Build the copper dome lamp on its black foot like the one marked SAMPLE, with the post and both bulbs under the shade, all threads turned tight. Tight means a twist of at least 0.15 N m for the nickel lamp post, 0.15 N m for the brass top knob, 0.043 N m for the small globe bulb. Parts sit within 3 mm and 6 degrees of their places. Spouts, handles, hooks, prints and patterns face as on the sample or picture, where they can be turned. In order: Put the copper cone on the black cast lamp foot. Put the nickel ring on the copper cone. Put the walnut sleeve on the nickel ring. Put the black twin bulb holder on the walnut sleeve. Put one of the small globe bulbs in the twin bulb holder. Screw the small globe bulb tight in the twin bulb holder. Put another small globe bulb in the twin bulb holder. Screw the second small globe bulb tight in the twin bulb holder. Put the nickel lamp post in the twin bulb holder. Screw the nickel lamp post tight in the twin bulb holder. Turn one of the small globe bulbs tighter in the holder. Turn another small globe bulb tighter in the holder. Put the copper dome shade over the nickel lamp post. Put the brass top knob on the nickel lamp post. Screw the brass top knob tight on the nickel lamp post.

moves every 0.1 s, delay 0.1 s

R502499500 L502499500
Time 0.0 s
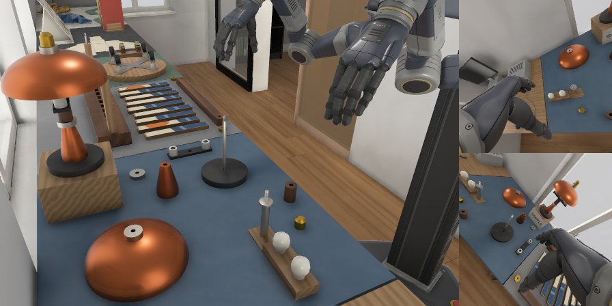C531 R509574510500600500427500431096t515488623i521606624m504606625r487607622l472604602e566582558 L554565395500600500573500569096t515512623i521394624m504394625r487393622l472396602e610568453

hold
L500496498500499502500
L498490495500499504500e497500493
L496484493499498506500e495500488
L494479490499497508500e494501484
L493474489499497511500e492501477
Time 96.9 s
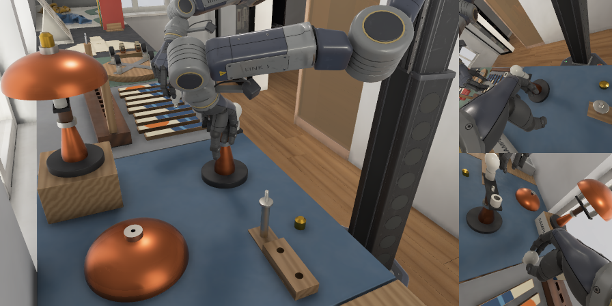C531 R461599501499600501472500404027t516525624i524568626m507566625r490543556l478542551e523539578 L498600420500600499466500406053t515487625i523419625m506419625r490460566l479461560e561540396

R511485491500489500500 L517492486500491500500t500496500i500502500m500502500
R513486488500485500500 L521495482500487500500t500501500i500501500m500501500r500500501
R514487488500483500500 L523498480500484500500t500501500
R514488488500482500500 L524502479501483500500
R514489488500481500500 L524504479501483500500
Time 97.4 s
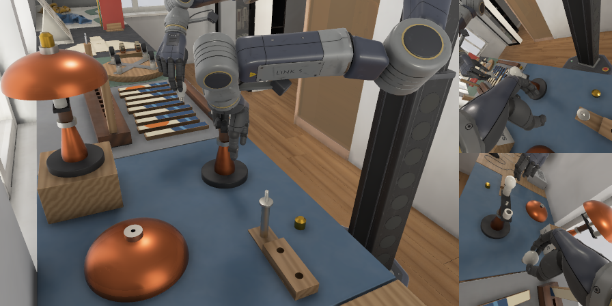C531 R467592496499600500493500400028t516525624i523568626m507566625r490543556l478542551e521536576 L507597413500600499485499401047t515484625i523422625m506422625r490460566l479461560e574544390

R514489488500481500500e488491487 L523507480500483500500e534511498
R514490488500481500500e488490487 L522509481500483500500
R515490488500481500500e489492485 L520511483500484500500
R515490488500481499500e490493483 L517513487500485500500
R515491488500482499500e490493482 L511514492500488500500
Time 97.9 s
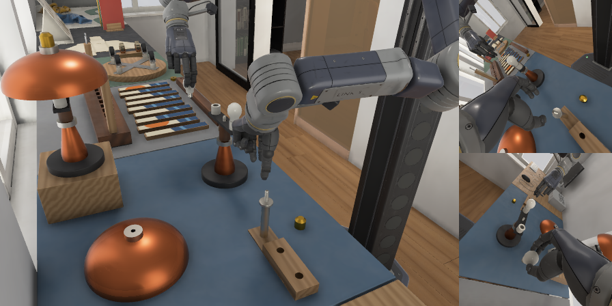C531 R474587489499600500529500404028t516525624i523568626m507566625r490543556l478542551e515532570 L518601402500600500517500401048t515485625i523422625m506422625r490460566l479461560e593551391

R515492487500482500500e491493481 L505514497500491500500
R515492488500481500500e491492480 L502510500499494500500
R515492488500481500500 L501506501499496500500
R515493488500481500500
R516493487500481499500 L501500501
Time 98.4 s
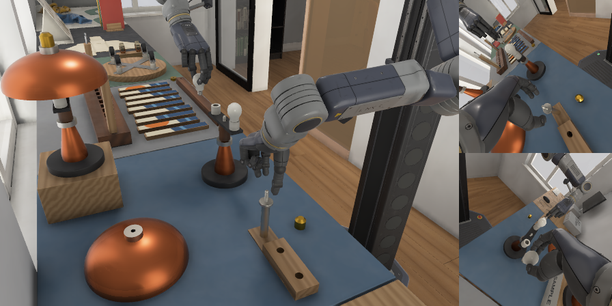C531 R482583482499600500560501420028t516525624i523568626m507566625r490543556l478542551e510528561 L521607399500600500532500405048t515485625i523422625m506422625r490460566l479461560e599555394

R516494487500482499500t500510498i499492498
R516495487500482500500
R515497488500483500500
R513499489500485500500
R510502492500488500500e497494482
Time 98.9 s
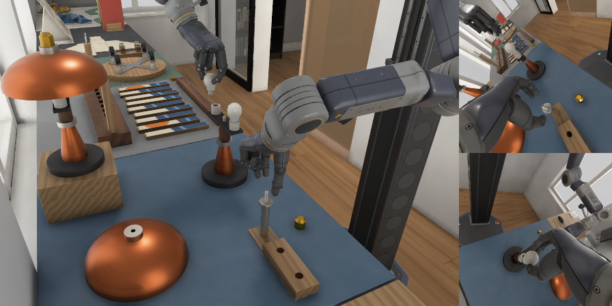C531 R490580474500600500584500446028t515525624i523568626m507566625r490543556l478542551e508526549 L521608399500600500532500405048t515485625i523422625m506422625r490460566l479461560e599555395

R507504496500490500500
R503505500500493500500
R502503501500496500500
R501502502
hold
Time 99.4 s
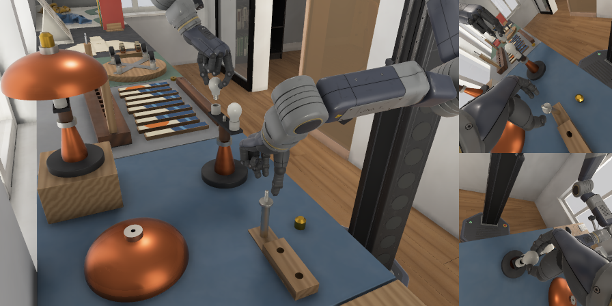C531 R492582472500600500592500460028t515525624i523568626m507566625r490543556l478542551e507524542 L521607399500600500532500405048t515485625i523422625m506422625r490460566l479461560e599556395

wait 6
R501500502
hold
hold
hold
R502501501499499501500
R502502501498499501500
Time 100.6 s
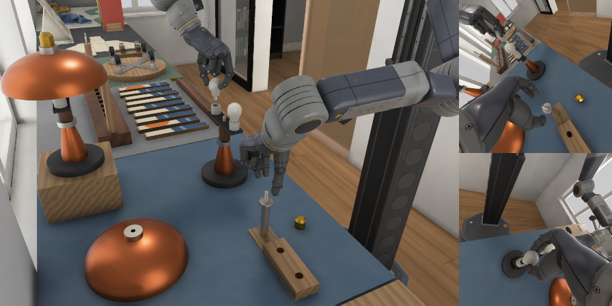C531 R492582472500600500592500460028t515525624i523568626m507566625r490543556l478542551e507525542 L521607399500600500532500405048t515485625i523422625m506422625r490460566l479461560e599556395

R502505501498500501500
R501507501497500502500
R501508501
R501507501
R501506501
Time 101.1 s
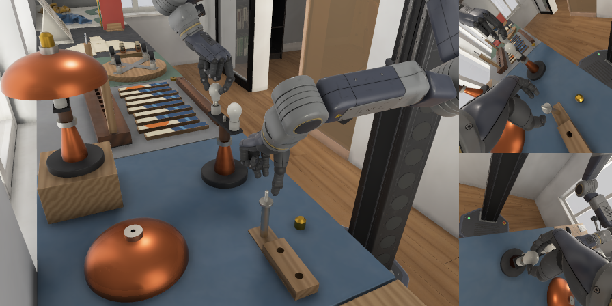C531 R493586471498600496592501461028t515525624i523568626m507566625r490543556l478542551e508527544 L521607399500600500532500405048t515485625i523422625m506422625r490460566l479461560e599556395

R501504501
hold
hold
R501500501500499500500t501513497i499491498
R501500500500501500500m500497499
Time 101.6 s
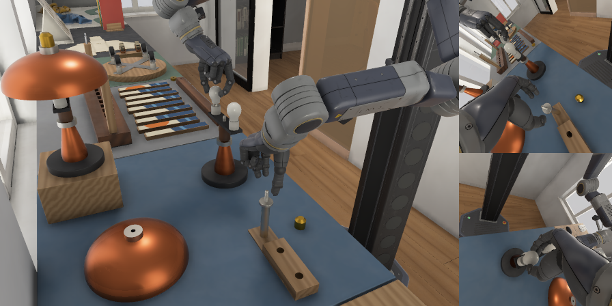C531 R493588471498600496592501461028t515525624i523568625m507566625r490543556l478542551e508528544 L521607399500600500532500405048t515485625i523422625m506422625r490460566l479461560e599556395

R500500500500513500500t501515497i499490498m500496499
R500500501500527500500e505509527
R500500502500540500500
R501501503500548500500t502515496e514516545
R501501502499551500500
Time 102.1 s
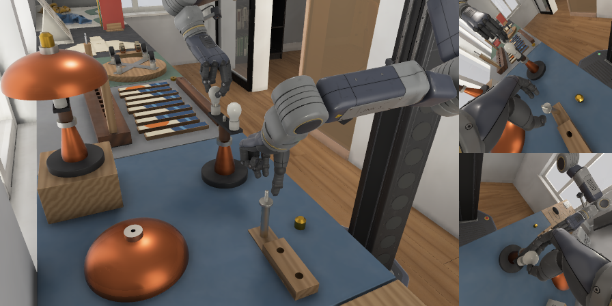C531 R492588471497600498566501425027t515525624i524567626m507566625r490543556l478542551e511531554 L521608399500600500532500405048t515485625i523422625m506422625r490460566l479461560e599555395

R500500501499550500500
R501500501500547500500e520519524
R501500501500545500500
R501500501500544500500
R501500501500545500500
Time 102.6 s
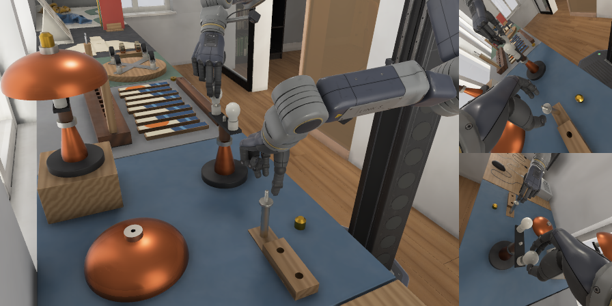C531 R492588472497600501483500402027t515525624i524567626m507566625r490543556l478542551e520540570 L521607399500600500532500405048t515485625i523422625m506422625r490460566l479461560e599556394

R501500501500546500500
R500500501500549500500
R500501502501549500500t502509498i499493498m500498499
R501501502501544500500t500502500i500498500m500499500
R501500502501534501500t500499500i500501500m500501500
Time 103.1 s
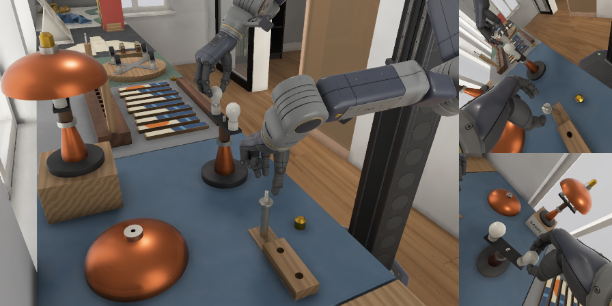C531 R492588472499600502414500450027t515525624i524567626m507566626r490543556l478542551e528552562 L521607399500600500532500405048t515485625i523422625m506422625r490460566l479461560e599555394

R501501502501520500500t500498500i500503500m500503500
R500501502501509500500t500497500i500504500m500504500
R501500502500501500500t501495500i500506500m500506500r500500501l500500501
R501500501500493500500m500506500r500498504l500498504
R501500501500482500500r500499503l500499503e498494516
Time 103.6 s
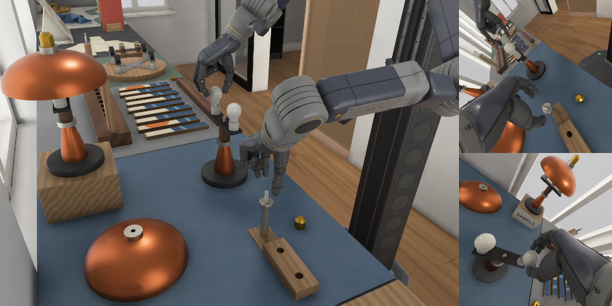C531 R492588472499600503404500472038t515520624i525573626m507572626r490543557l478542551e529555554 L521608399500600500532500405048t515485625i523422625m506422625r490460566l479461560e599555394

R501499501500470500500t500499500i499501500r500498506l501498505
R501499501500460500500r500500504l500500503
R501500501500455500500r500500504l500500503e491481530
R500500502499453500500t500501500r500500502l500500502
R500499502499454499500r500500502
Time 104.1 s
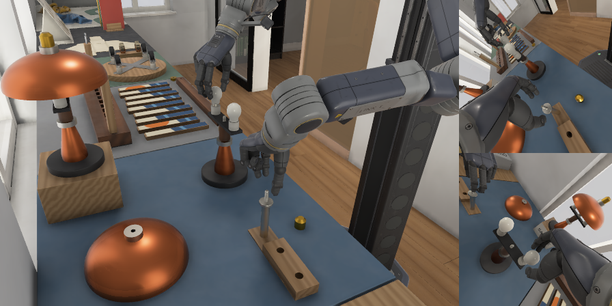C531 R493588472497600503442501419042t515518624i524575626m507575626r490541564l478540557e527549567 L521607399500600500532500405048t515485625i523422625m506422625r490460566l479461560e599555395

R500498501499455499500
R501499500499455499500r500499501l501500501
R501499500499454499500r500499501
R501499500500453499500l501499501
R501498500500451499500
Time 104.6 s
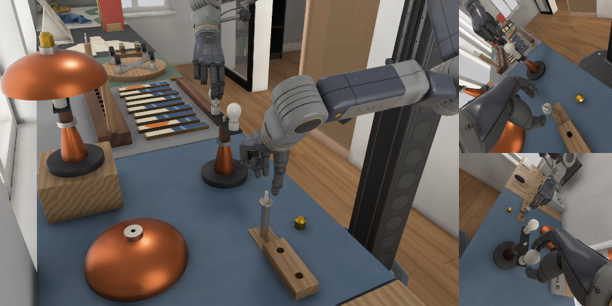C531 R492588472498600500523501403041t515519624i524575626m507575626r490540566l479540559e518537568 L521607399500600500532500405048t515485625i523422625m506422625r490460566l479461560e599555395

R501499500500451499500
R501499500500451500500
R502499500500452500500t500503500i500495500m500496500e487479449
R502499500500458500500t500505500i500493500m500494500
R501499501500466500500t500505500i500493500m500494500
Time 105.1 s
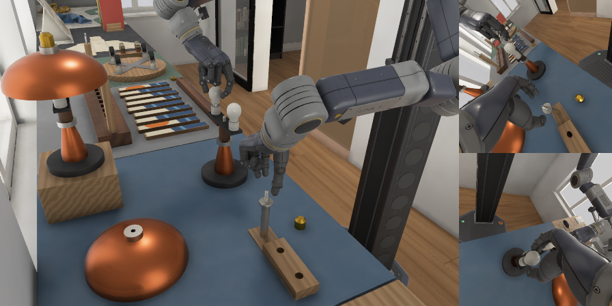C531 R492588472499600500587500451040t515520624i524574626m507574626r490540566l479539560e509529545 L521608399500600500532500405048t515485625i523422625m506422625r490460566l479461560e599555395

R501499502500478500500t500505500i500493500m500494500 L501499501
R501499503500489500500t500499500i500492500m500494500
R500500503500496500500t500501499i500497499m500498499
R500500502500498501500t500508498i500496498m499498498r500500499l500500499
R501500501501500501500t501516497i499496498m499497498r500500497l500500498
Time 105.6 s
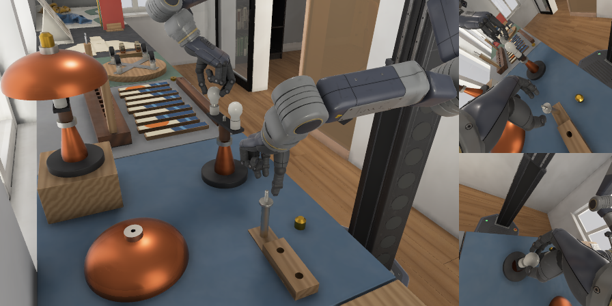C531 R492588472500600499599500485030t515521624i524565626m507567626r490540566l479539559e508525533 L521608399500600500532500405048t515485625i523422625m506422625r490460566l479461560e599555395

R501499501500504500500t502518496i499493498m500494498l501500497
R501499501500515500500t502516497r500500497e499503515
R501500502500527500500i499492498m500493498r500500497l501501497
R501500503500537500500t502514497r500500497
R501500503499544500500r500500497l500500498e508518548
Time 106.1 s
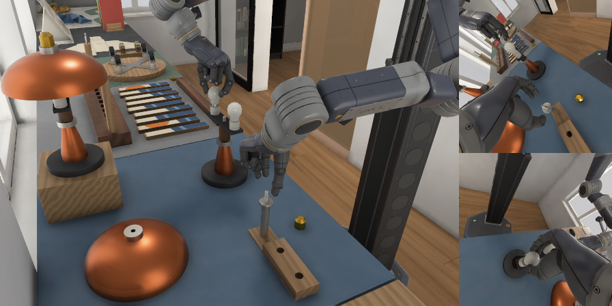C531 R492588472500600500591500458027t515524624i524566626m507567625r490540561l479540555e508527540 L521608399500600500532500405048t515485625i523422625m506422625r490460566l479461560e599555395

R501500502499548500500r500500497l500500498
R502500502500549500500
R501500501500549500500e517514540
R501500501500549500500r499501499l500501498
R501499502500546500500
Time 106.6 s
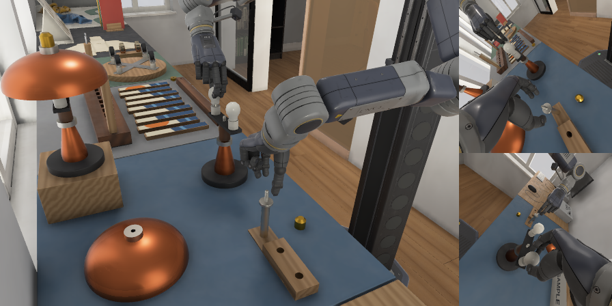C531 R492588472500600500524500403027t515524624i524566626m506567625r491540558l479540553e515536564 L521608399500600500532500405048t515485625i523422625m506422625r490460566l479461560e599555395

R502499501499544500500
R501500501500543500500r500501499l500501499
R501500501500543500500
R501500500500544500500
R500499500500546500500r500502499
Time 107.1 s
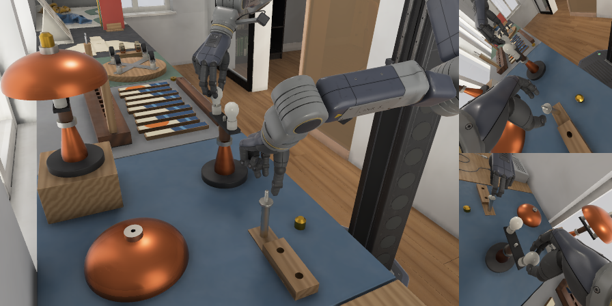C531 R493588472500600500445500416027t515524624i524566626m506567625r490541557l478542551e523543571 L521607399500600500532500405048t515485625i523422625m506422625r490460566l479461560e599555394

R500500501500545500500t501509498i499495499m500496499r500501500
R500500501500540501500t500502500i500499500m500499500r500499500e504513470
R501500501501531501500t500499500i500501500m500501500
R500500501501518500500t500498500i500503500m500503500
Rt500497500i500504500m500504500
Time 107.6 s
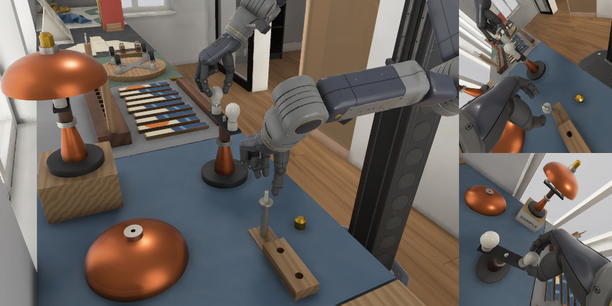C531 R493588472499600499404499471030t515522625i524567626m506568626r490541556l478542551e528553558 L521608399500600500532500405048t515485625i523422625m506422625r490460566l479461560e599555394

R501501502500500500500t500494500i500508500m500506500r500500502l500499501
R501500502500493500500t500497500r500500504l500499503
R501500501500481500500r500501505l500499503
R501500501501469500500r500499505l501499505e496489525
R501499502500458500500i499500500r500499504
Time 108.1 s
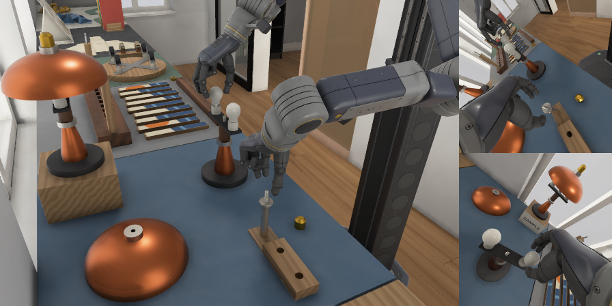C531 R493588472500600500411500455042t515518625i524575626m507574626r490541561l478540554e528553560 L521608399500600500532500405048t515485625i523422625m506422625r490460566l479461560e599555395

R500499502500454500500r500499503l500500503
R500499502500454500500r500500502l500500502e483471522
R500499502500456500500r500500502l500500502
R500499501499457500500
R500499500499457499500
